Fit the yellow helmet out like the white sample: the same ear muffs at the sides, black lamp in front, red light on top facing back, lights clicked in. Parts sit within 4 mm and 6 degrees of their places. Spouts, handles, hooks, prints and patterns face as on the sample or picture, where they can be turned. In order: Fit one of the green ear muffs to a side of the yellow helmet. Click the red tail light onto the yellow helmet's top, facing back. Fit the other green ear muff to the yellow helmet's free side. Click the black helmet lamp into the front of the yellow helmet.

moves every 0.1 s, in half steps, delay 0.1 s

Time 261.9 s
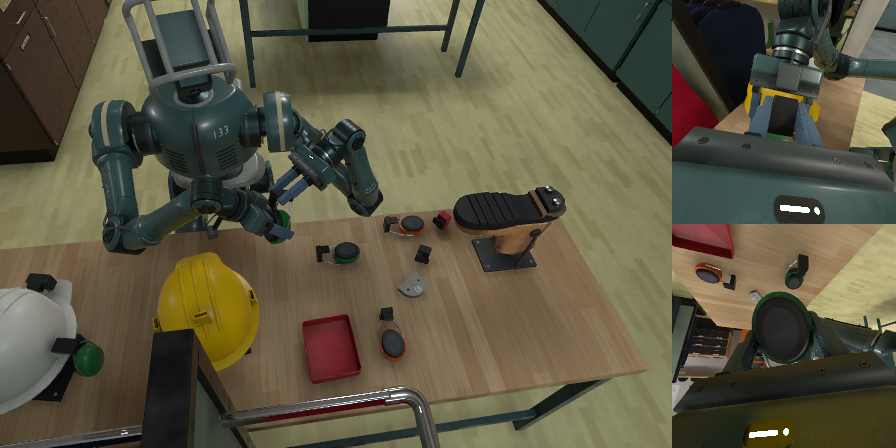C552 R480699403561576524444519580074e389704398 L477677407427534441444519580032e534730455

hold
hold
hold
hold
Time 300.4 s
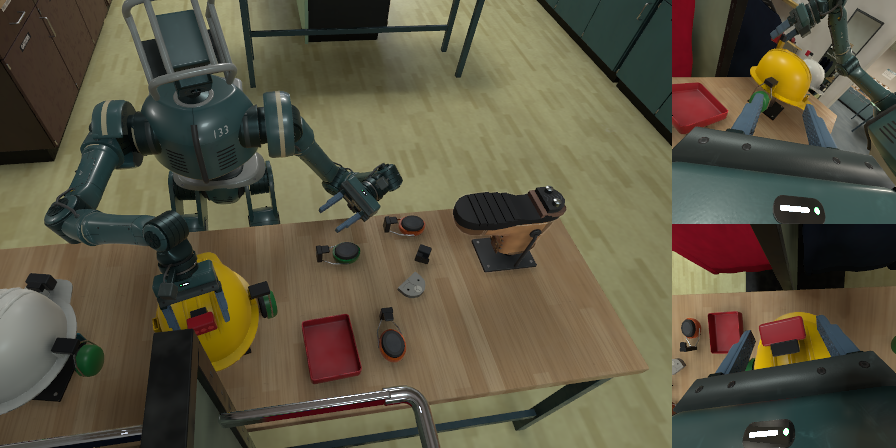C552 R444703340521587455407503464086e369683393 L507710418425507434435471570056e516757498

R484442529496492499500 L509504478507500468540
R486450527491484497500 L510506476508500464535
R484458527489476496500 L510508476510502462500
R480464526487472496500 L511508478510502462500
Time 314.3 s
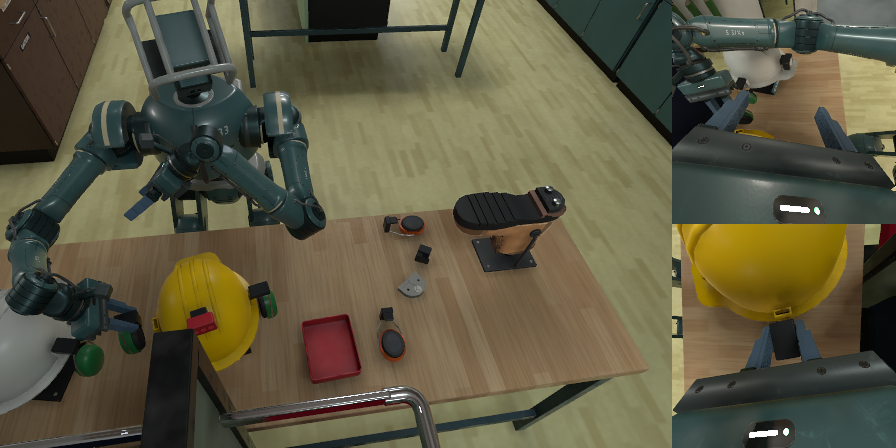C552 R402720351547587518535500406032e337702397 L401680401424559472492535593092e493703414

R500502500
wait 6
R500498500
hold
hold
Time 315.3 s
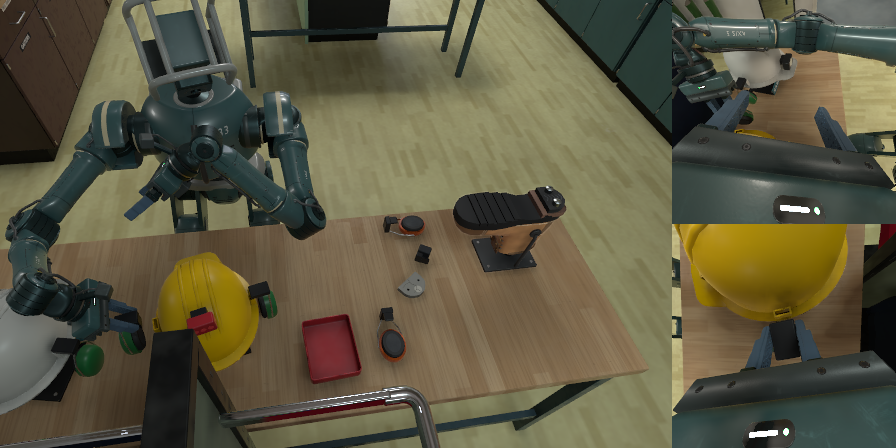C552 R402720351547586518535500406032e337702397 L401680401424559472492535593092e493703414

R513504506500498500500
R524508512
R529514514500498502500
R522514511
R515512508
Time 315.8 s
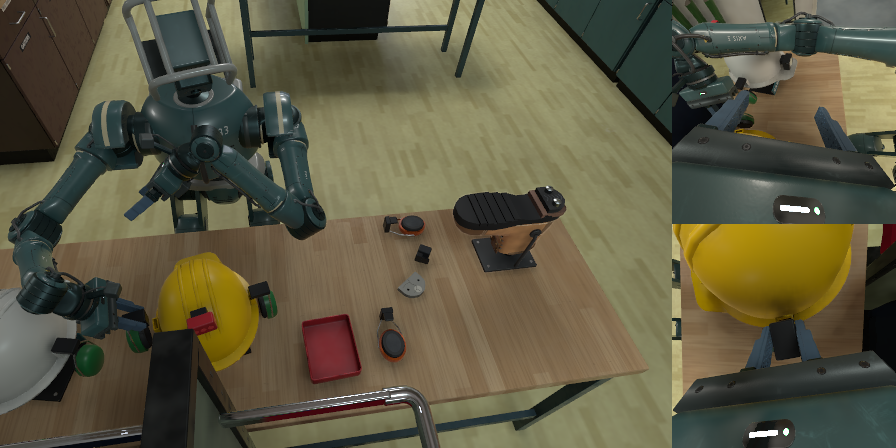C552 R406722353546587518536500407032e338703397 L401680401424559472492535593092e493703414

R507508503
hold
hold
hold
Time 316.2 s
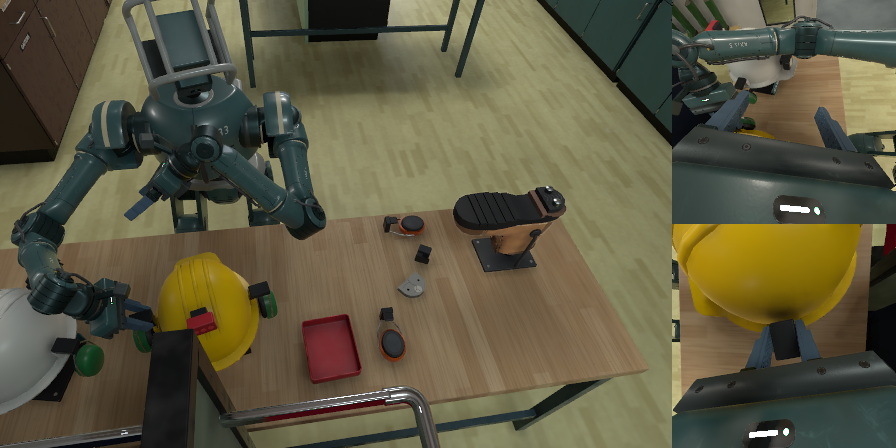C552 R408724354546587519537500407032e339704397 L401680401424559472492535593092e493703414

R500502500
R500506500
R498510500
R498510500
R500512500
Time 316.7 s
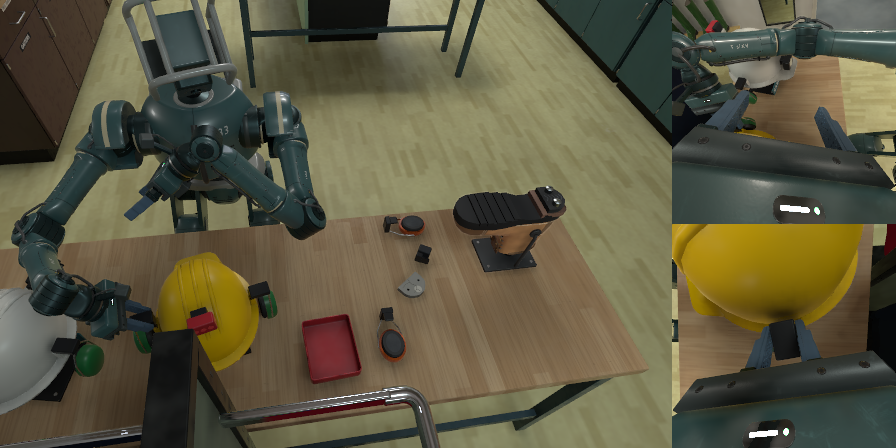C552 R408726354546587518537500407032e338705397 L401680401424559472492535593092e493703414

R500514500
R500516500
R498520498
R498520498
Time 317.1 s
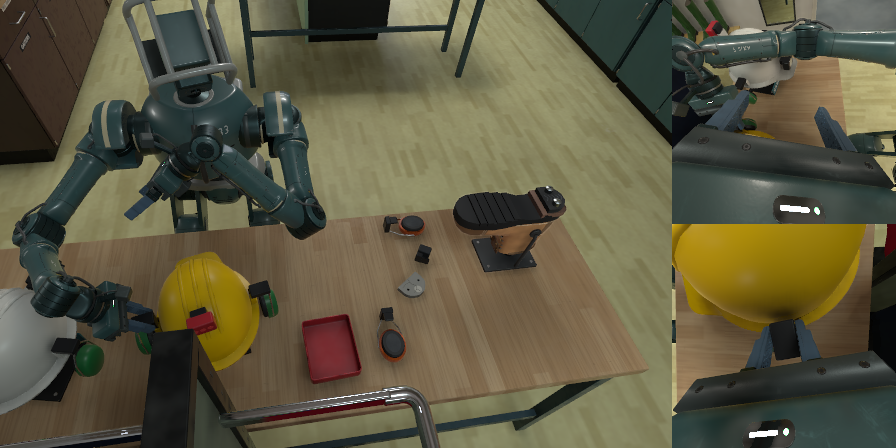C552 R408727354547586518537500407032e338707398 L401679401424559471492535593092e493703414

hold
hold
R498526498500500500500
R500534500502500498500
R500536500
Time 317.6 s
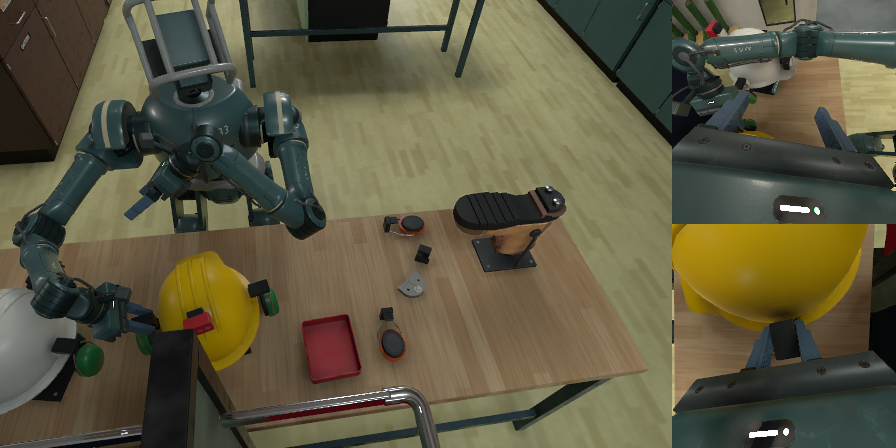C552 R408728354549585518537499407032e337708398 L401679401424559471492535593092e493703414

hold
hold
hold
R504536501
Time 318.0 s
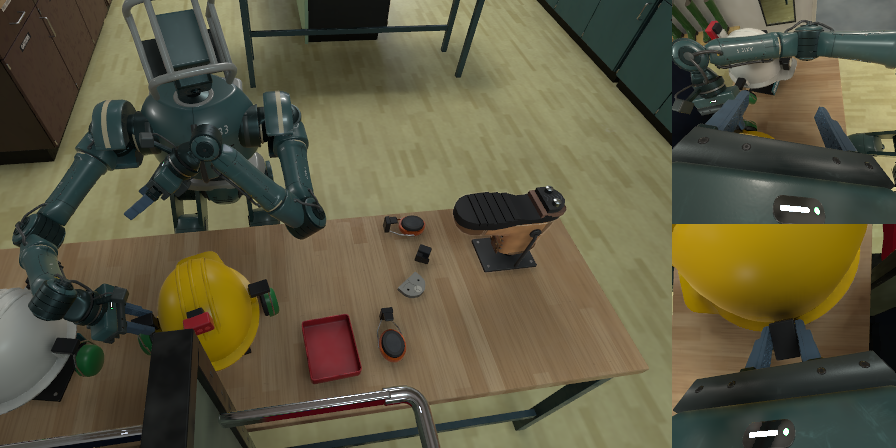C552 R408729353550584518537498407032e337708398 L401680401424559471492535593092e493703414

R506542501
R507542503
R507540503
hold
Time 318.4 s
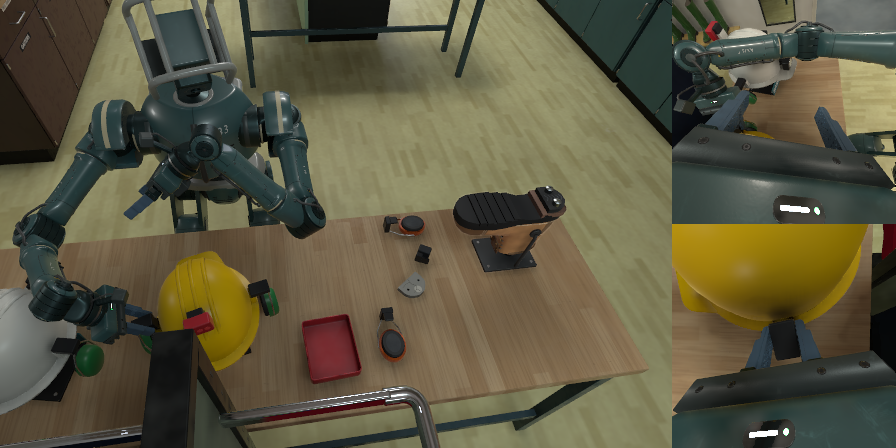C552 R407730353551584518536498407032e336709399 L401679401424559471492535593092e493703414

hold
R509540503
R511548502
R511554502
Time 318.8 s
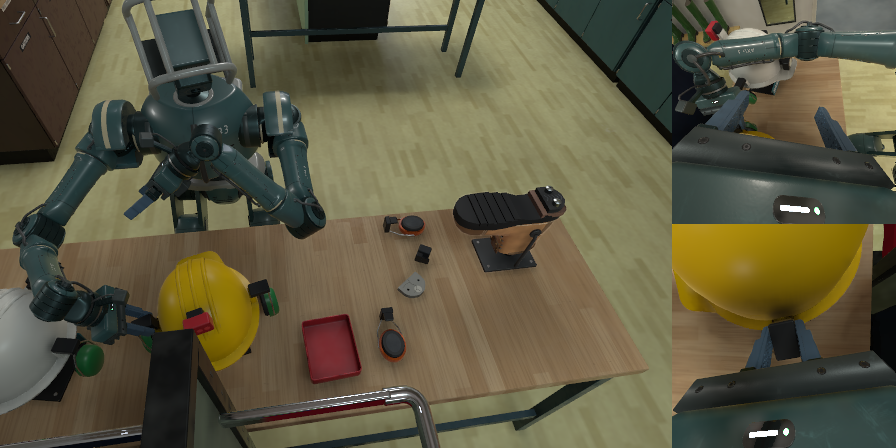C552 R407730353550585518536498407032e337709399 L401679401424559471492535593092e493703414

R509558503
hold
hold
hold
